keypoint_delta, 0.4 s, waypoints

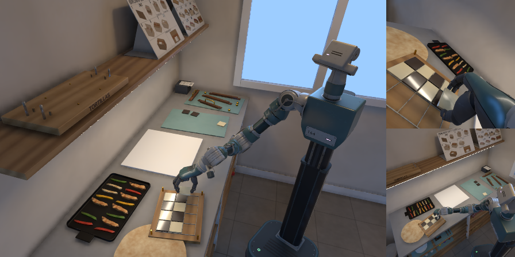R -6 924 924, -11 99 -7, -99 -11 1, 47, tips 15 15 125, 24 77 125, 7 77 125, -10 43 56, -22 42 51. Base. Camera 1009, 2 53 84, 100 -3 0

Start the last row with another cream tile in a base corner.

R536521492467500491498496501t501514498i499493499m500494499r500500500l500500500 B500500500
